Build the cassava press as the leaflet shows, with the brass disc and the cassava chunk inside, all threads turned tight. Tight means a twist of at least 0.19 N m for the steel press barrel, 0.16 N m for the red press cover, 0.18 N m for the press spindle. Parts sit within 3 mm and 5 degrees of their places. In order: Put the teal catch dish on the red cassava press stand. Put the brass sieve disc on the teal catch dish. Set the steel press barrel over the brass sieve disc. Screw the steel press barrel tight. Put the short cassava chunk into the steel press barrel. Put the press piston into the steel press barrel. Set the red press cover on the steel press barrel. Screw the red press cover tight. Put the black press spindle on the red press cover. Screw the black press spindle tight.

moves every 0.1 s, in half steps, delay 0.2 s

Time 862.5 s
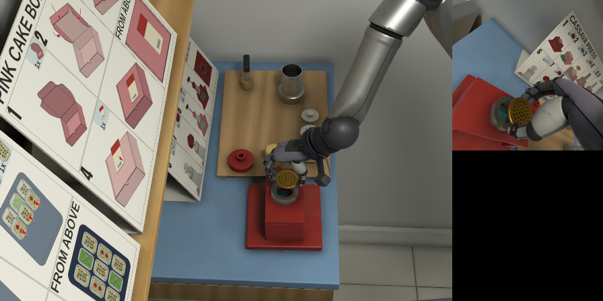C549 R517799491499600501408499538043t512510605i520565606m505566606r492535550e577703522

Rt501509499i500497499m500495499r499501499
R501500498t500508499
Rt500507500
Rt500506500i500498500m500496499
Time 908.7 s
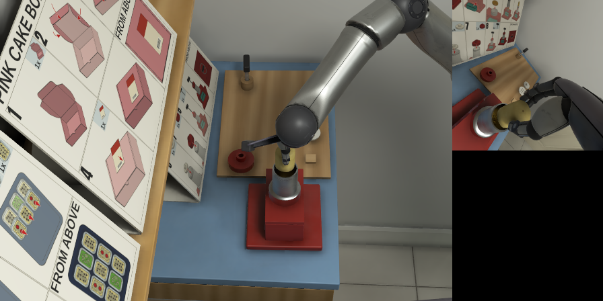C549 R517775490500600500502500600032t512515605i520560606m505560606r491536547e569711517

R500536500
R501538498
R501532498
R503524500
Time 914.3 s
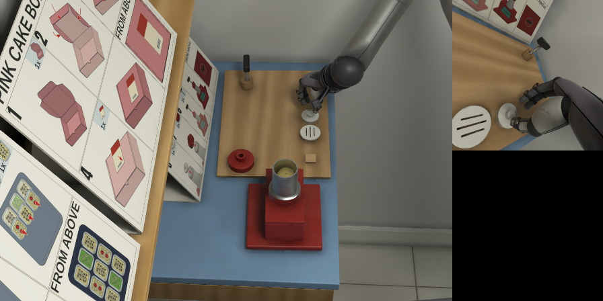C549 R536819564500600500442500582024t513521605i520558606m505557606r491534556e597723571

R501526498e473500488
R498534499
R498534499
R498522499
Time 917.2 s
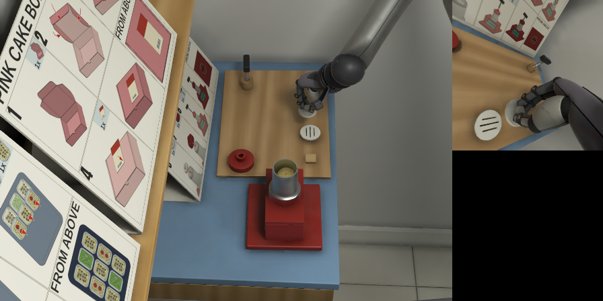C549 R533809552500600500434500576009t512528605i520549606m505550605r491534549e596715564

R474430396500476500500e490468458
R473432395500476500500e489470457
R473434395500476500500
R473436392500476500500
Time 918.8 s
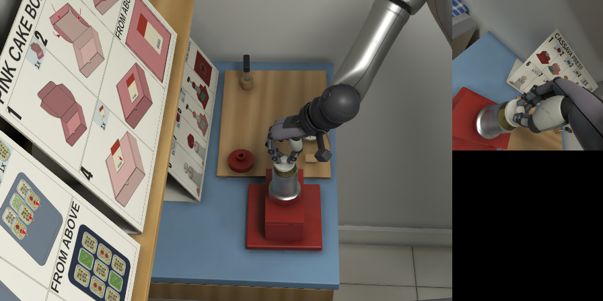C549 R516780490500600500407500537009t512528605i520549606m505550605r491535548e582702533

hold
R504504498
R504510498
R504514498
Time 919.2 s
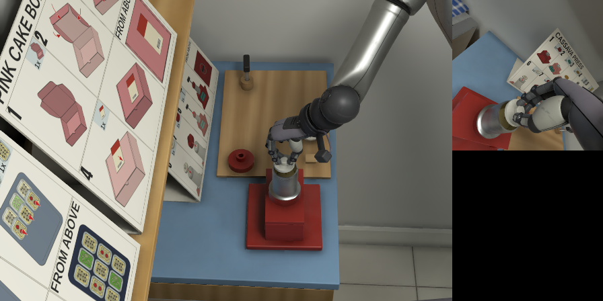C549 R516781490500600500407500537009t513528605i521549606m505549605r491536547e582702533

R503514497
R503516497
R503520497
R501520498
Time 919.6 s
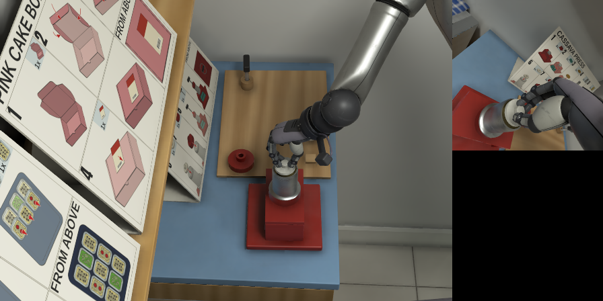C549 R517784490500600500407500537009t513528605i521549606m505549605r491536547e581702533

R501520498
R500514500
R501510498
hold
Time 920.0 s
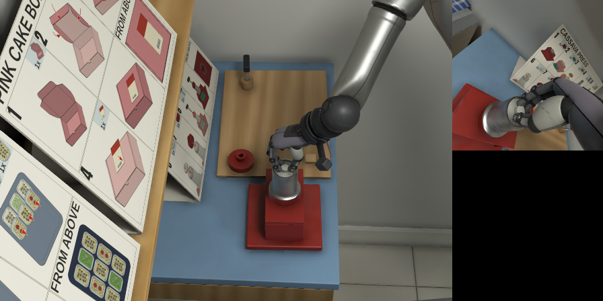C549 R517787490500600500407500537009t513528605i521549606m505549605r491536547e580703532

hold
hold
Rt501508498i499495498m500497499
Rt500503500i499498500m500499500
Rt500499500i500501500m500501500
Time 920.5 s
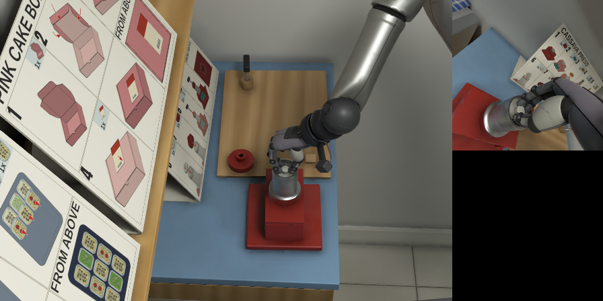C549 R517788490500600500407499537008t513528605i521549606m505549605r491536547e579703531

Rt500498500i500503500m500503500
Rt500497500i500504500m500504500
Rt500497500i500504500m500505501
R500500500t500497500m500505501
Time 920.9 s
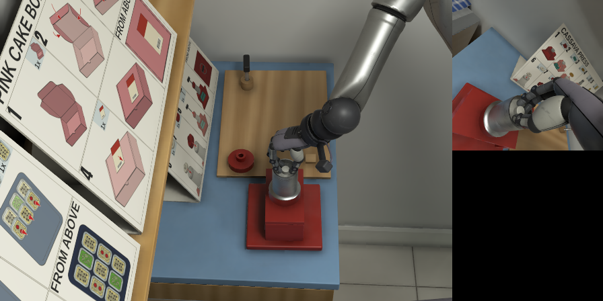C549 R517788490499600500407499537011t513526605i521550606m505549605r491536547e579703531

Rt500496500m500506501
Rt500495500m500506501
Rm500507502
Rt500494500i500502500m500507502
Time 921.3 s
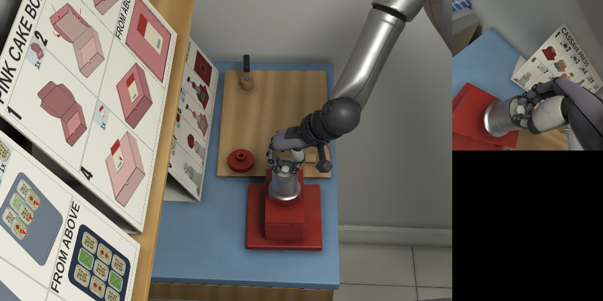C549 R517788490500600500407500537012t513526604i521553606m505550604r491536547e580703531

Rm500508502
R500500500t500493501i501503500m500508503
R500496500m501509503
R500490500t500493502
R500478500t500492502m501509503
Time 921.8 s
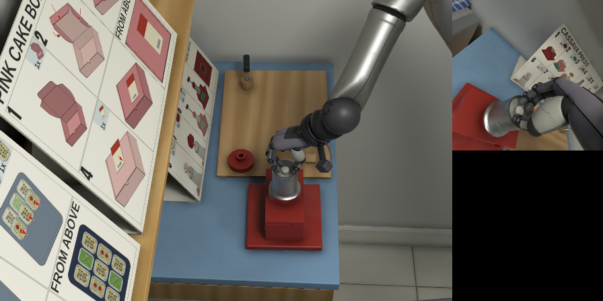C549 R517788490500600500407500537014t513526603i520553605m505551604r491536547e580703531

R498468499i500502501
R501472498i500500501m500506502
Rt500503500i499500500m499497499r500499503
Rt499506499i499499499m499494498r500499504
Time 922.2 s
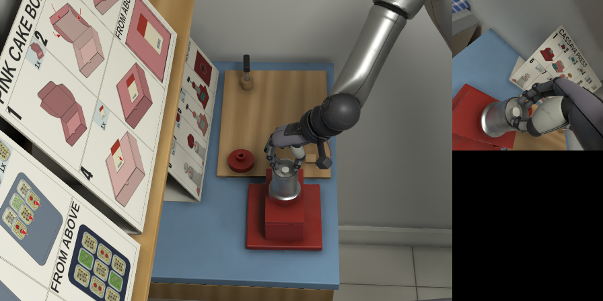C549 R517785490500600500407500537025t513520605i521555606m506559607r491536547e581703532

Rr500499504
Rr500499505
R502500501t500496500i500505500m500504500r500499504
R506498515500498500500t500487500i500513500m500513500r500499504
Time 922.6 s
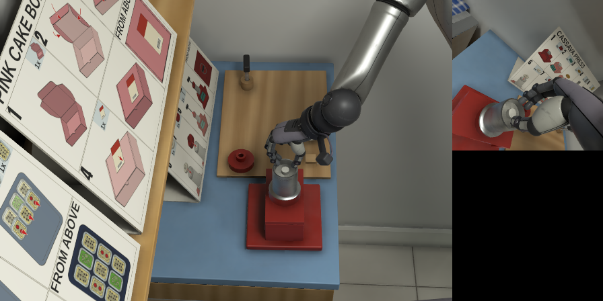C549 R517783490500600500407500537020t513523605i520555605m505555605r491535550e582702533

R509502533500494500500t500479500i500521500m500519500
R500516560500490500500t500477500i500522500m500522500
R488534581500486500500m500516500
R471552592500484500500
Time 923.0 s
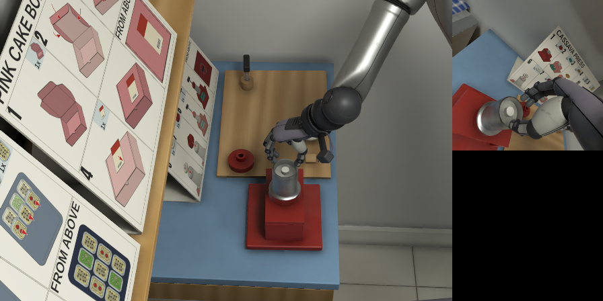C549 R517783493500600500407500536040t512513605i520566605m505566605r491534555e583702535

R461564595500484500500
R453570588500484500500
R448574585500484500500
R445576579500484500500
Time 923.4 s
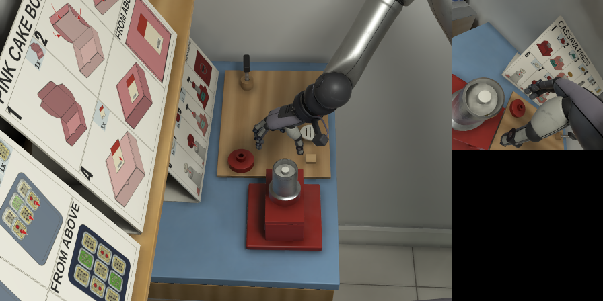C549 R514791507500600500404500528072t512497605i520581605m505581605r491534555e583708546

R443578575502484501500
R441580565502484501500
R441578553502484501500
R448568532500488500500
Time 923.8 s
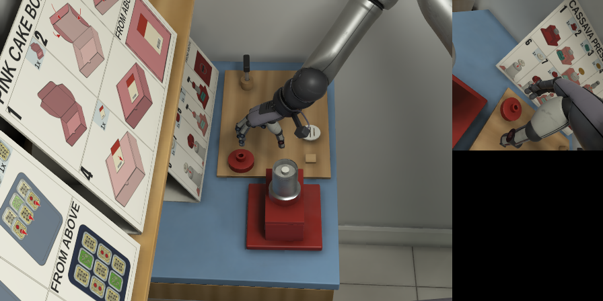C549 R504804522500600500402501518072t512497605i520581605m505581605r491534555e578717553

R457552514500490500500
R475530502
R488512498
hold
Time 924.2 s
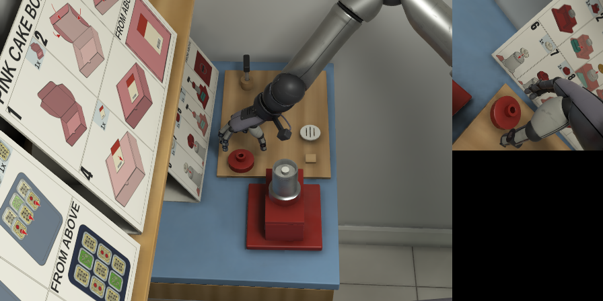C549 R496815529501600500401501511072t512497605i520581605m505581605r491534555e571725553

hold
R501516498500500503500
R503534497
R503548497
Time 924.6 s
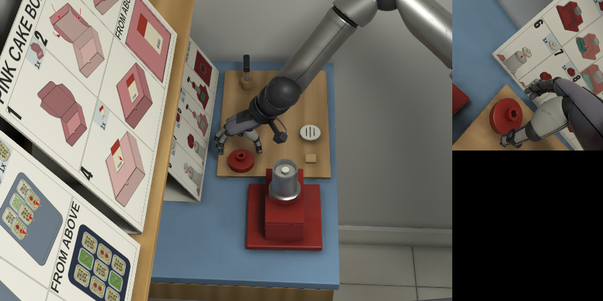C549 R493818529501600500400501509072t512497605i520581605m505581605r491534555e569727552

R501546498
R501530498
hold
hold
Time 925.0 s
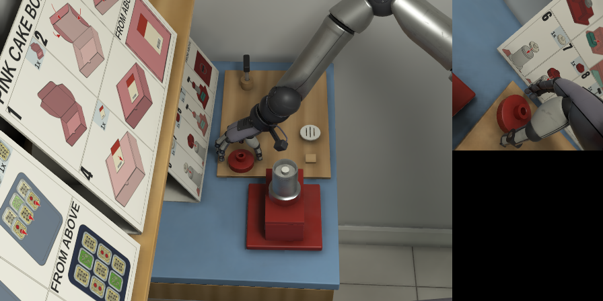C549 R494824529500600500400500509072t512497605i520581605m505581605r491534555e567731553

hold
Rt500504500i500495500m500496500
R501500498t500511500i500488500m500488500
Rt500511500i500488500
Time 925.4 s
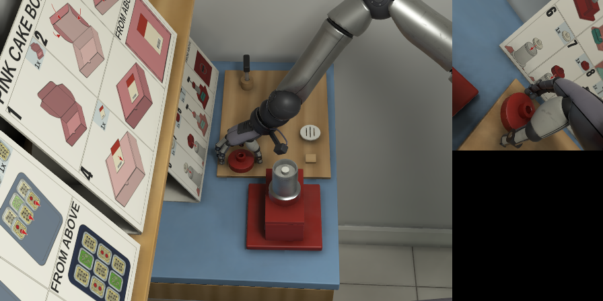C549 R493827529500600500400500509072t512497605i520581605m505581605r491534555e566732553

Rt500510500i500489500m500488500
Rt500499500i499499500m500500499
Rt501508500i499497500m500497499r500500499
Rt501518499i499493499m500494498r500500497
Rt501524498i499490500m500491499
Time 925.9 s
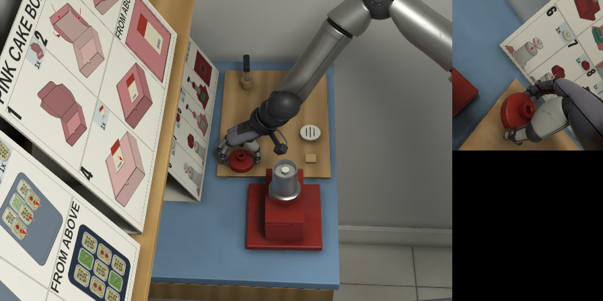C549 R493827529500600500400500509055t512503605i521571605m505571606r491534555e566733553

R501496498i499489499m500491499
R501492498t501523497i499487499m500489498r500500498
R501484498m500488498r500500498
R501474498r500500498
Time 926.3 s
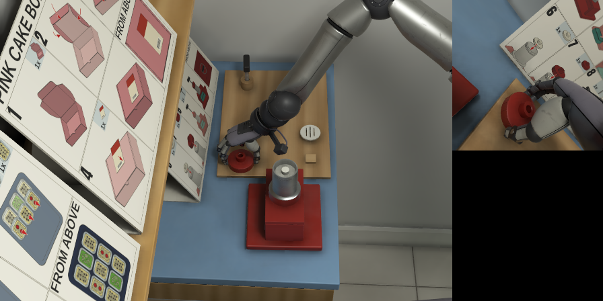C549 R493827529500600500400500509053t512506605i520571605m505572605r491534553e566733553

R503462497500498500500r500500498
R504442495500492500500e521462499
R505420491500482500500r500501498e531450497
R511400480500472500500e544440500
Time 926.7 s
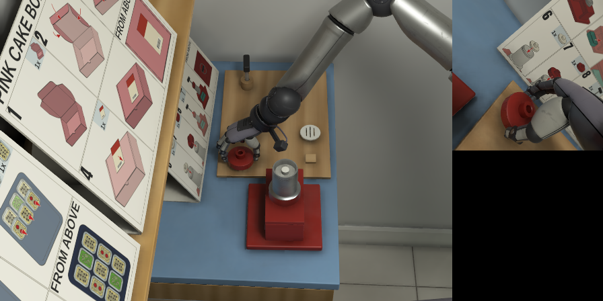C549 R493824529500600500400500509053t512506604i520571605m505571605r491534550e567730552

R519386471500466500500e552444509
R527382455500464500500r500501498e558458524
R534386443500462500500
R543396429500462500500
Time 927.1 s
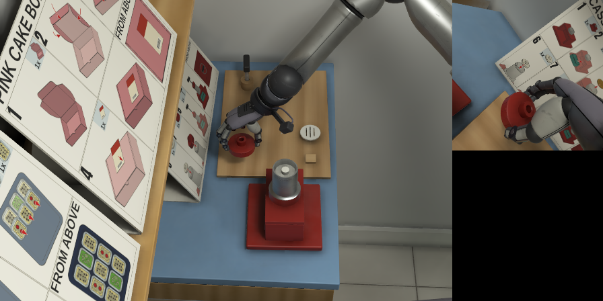C549 R495809526500600500400500495053t512506604i520571605m505571605r491535548e574721553

R549404421500460500500
R554416412501462498500
R558426405501462498500
R560440399501462498500
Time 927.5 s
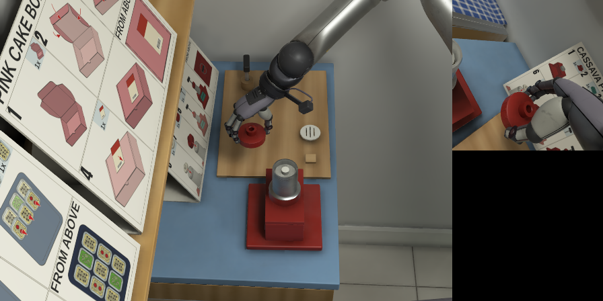C549 R501790516499600499404499473053t512506604i520571605m505571605r491536547e583717558

R561456397500462500500
R554482410500466500500e491502498
R543504429498474499500
R526518456498484499500
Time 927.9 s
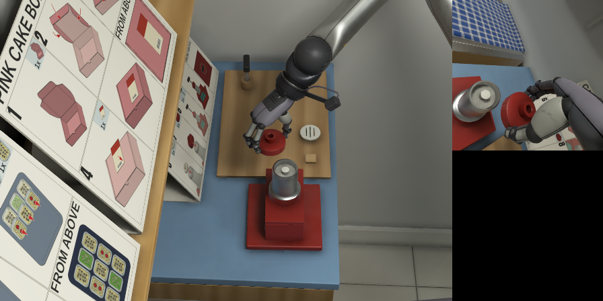C549 R511779499500600500412500452053t512506604i520571605m505571605r491536547e586715558

R512518479
hold
R503504497
R501500498
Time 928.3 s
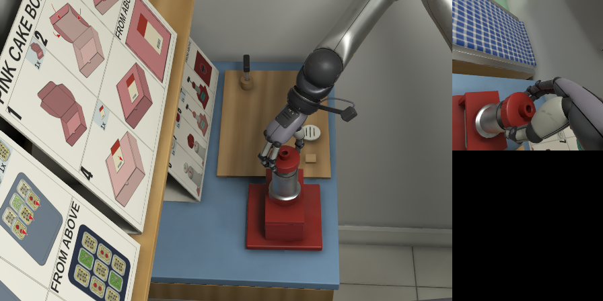C549 R516781491500600500418500442053t512506604i520571605m505571605r491536547e583716557

hold
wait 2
R501506498
R501512498
R503516497
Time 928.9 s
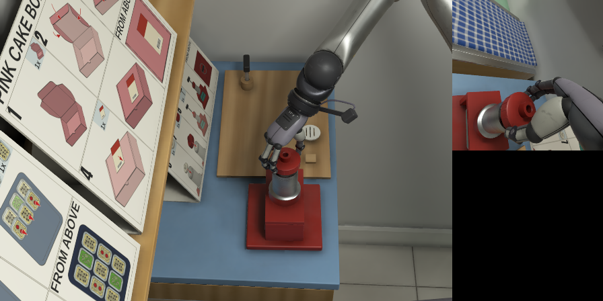C549 R517782490500600500419500442053t512506604i520571605m505571605r491536547e583716557

R503514497
R503512497
R501510498
R501508498
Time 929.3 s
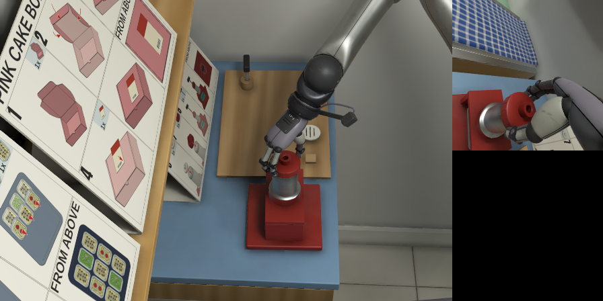C549 R517784490500600500418500442053t512506604i520571605m505571605r491536547e583716557

R501506498
hold
hold
hold
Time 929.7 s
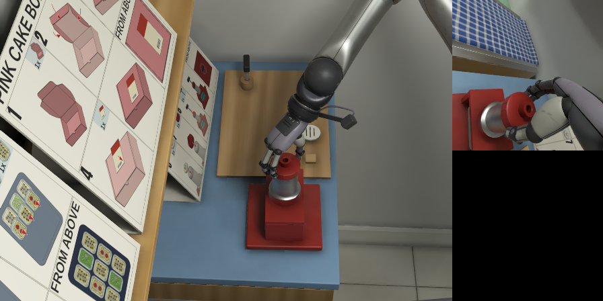C549 R517786490500600500419500442053t512506604i520571605m505571605r491536547e582716557

R501498498502518501500
R501498498502540501500
R503498497503570500500
R501498496501594498500t502523498
R500498497500608500500
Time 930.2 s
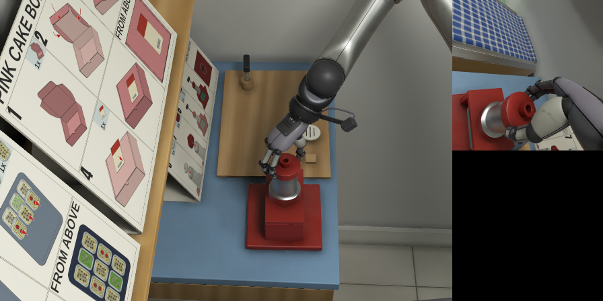C549 R517786490500600500414500449053t512506604i521571605m506571605r491536547e583713554

R500498497500616500500
R500498497502618501500
R500500497502614501500e484484384
R501500496502584501500
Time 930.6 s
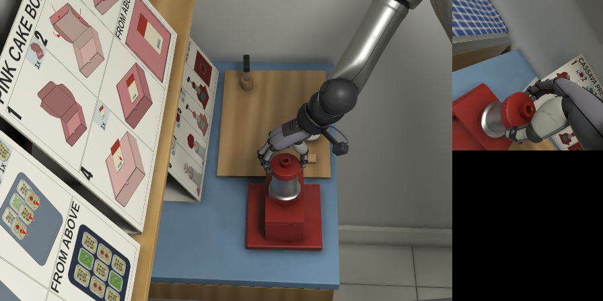C549 R517786490500600500400500505053t512505605i521571605m505571605r491536547e584702536

R501498496500546500500t504523497m499490498
hold
hold
hold
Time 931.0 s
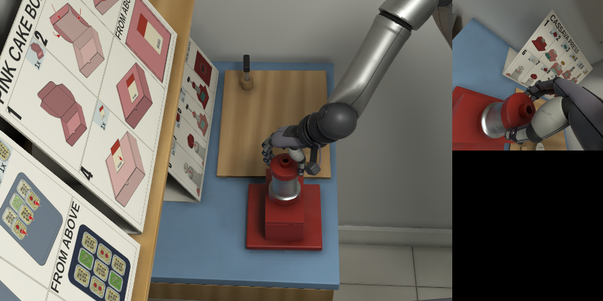C549 R516786490500600501417499555053t511505605i520570605m505571605r491536547e582700520

R501500496t502519498i499491499m500492499
Rt501507500i500496500m500497500
R501498496t500499500i500501500m500501500
Rt500498500i500502500m500502500
Rt500497500i500503500m500503500
Rt500496500i500504500m500504500
Rt500493500i500508500m501509500r500499503
